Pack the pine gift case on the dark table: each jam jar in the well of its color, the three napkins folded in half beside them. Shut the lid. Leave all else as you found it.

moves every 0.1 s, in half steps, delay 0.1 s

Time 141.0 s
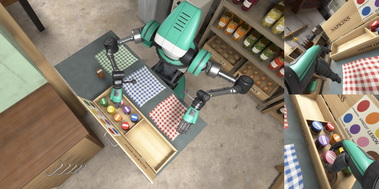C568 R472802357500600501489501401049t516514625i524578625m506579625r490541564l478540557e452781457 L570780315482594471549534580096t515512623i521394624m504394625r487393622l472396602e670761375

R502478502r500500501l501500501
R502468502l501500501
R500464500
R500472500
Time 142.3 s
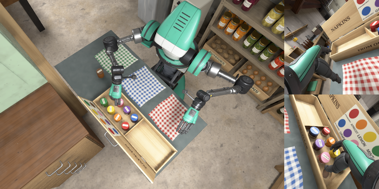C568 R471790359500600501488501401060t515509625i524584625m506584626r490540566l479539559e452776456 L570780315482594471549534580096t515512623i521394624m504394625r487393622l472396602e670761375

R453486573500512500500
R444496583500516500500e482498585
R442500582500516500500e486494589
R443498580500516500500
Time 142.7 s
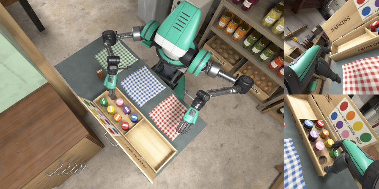C568 R461785375500600500478500402069t515504625i524589625m507589625r490540566l479539559e448775469 L570780315482594471549534580096t515512623i521394624m504394625r487393622l472396602e670761375

R443500580500516498500
R443498580500516498500
R444500583502516500500
R444500583502514500500
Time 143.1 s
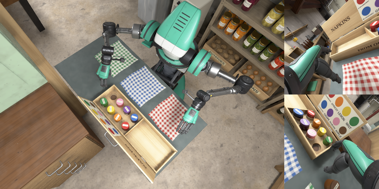C568 R449785392500600499467500406069t515504625i524589625m506589625r490540566l479539559e448775488 L570780315482594471549534580096t515512623i521394624m504394625r487393622l472396602e670761375

R443498580500516500500
R443502580500516500500
R447510579500514500500
R458538559502512500500
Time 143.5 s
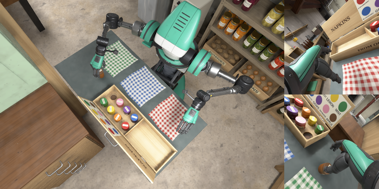C568 R437786409500600499456500410069t515504625i524589625m506589625r490540566l479539559e452772506 L570780315482594471549534580096t515512623i521394624m504394625r487393622l472396602e670761375

R473564538502508500500
R487572517
R496562506
R500544500
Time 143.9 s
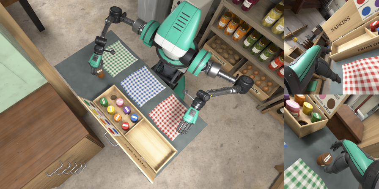C568 R432798416500600500452500412069t515504625i524589625m506589625r490540566l479539559e457769518 L570780315482594471549534580096t515512623i521394624m504394625r487393622l472396602e670761375

R500526500
R500512500
hold
hold
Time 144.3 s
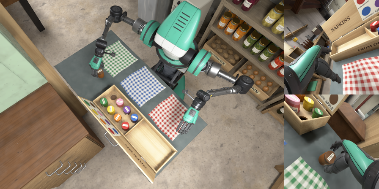C568 R432804416500600500452500412069t515504625i524589625m506589625r490540566l479539559e458768520 L570780315482594471549534580096t515512623i521394624m504394625r487393622l472396602e670761375

hold
Rt500505500i500494500m500494500
Rt500510500i500489500m500489500
Rt500511500i500488500m500488500
Rt500510500i500488500m500488500
Rt500510500i500495500m500495500
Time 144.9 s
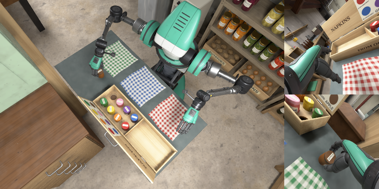C568 R432803416500600500452500412052t515512625i524579625m506579626r490540566l479539559e458768520 L570780315482594471549534580096t515512623i521394624m504394625r487393622l472396602e670761375

Rt499505500m500494500
Rt500502499i499498499m500498499
Rt501509498i499493499m500494498r500500498l500501498
Rt502517496i499490498m499491496r500500497l501500497
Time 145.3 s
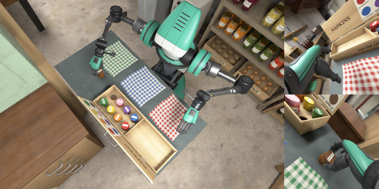C568 R432803416500600500452500412044t515515625i524575625m506574626r490540566l479539559e458768520 L570780315482594471549534580096t515512623i521394624m504394625r487393622l472396602e670761375

Rt502520496i499490498l501501497
Rt501521496i499488498m500490497r500500497l501501497
Rm500490498r500500497
Rl500500498
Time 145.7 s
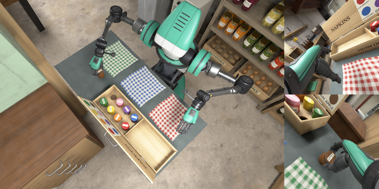C568 R432803416500600500452500412042t515517624i524574625m506573625r490540563l479540556e458768520 L570780315482594471549534580096t515512623i521394624m504394625r487393622l472396602e670761375

Rr500500497l500500498
hold
R502492500t502521496r500501497l500501498
R502480500
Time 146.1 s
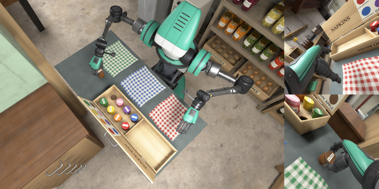C568 R432803416500600500452500412041t515516624i524574625m506572625r490540559l479540553e458768520 L570780315482594471549534580096t515512623i521394624m504394625r487393622l472396602e670761375

R500462500
R500442500r500501498l500501498
R502420498
R504404496
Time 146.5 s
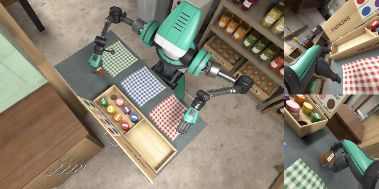C568 R432794416500600500452500412041t515516624i524574625m506573625r490541557l478541551e457769518 L570780315482594471549534580096t515512623i521394624m504394625r487393622l472396602e670761375

R516414477500494500500t503521496r499501499e471506446
R532444446500486500500
R545472421500478500500
R552492411500476500500
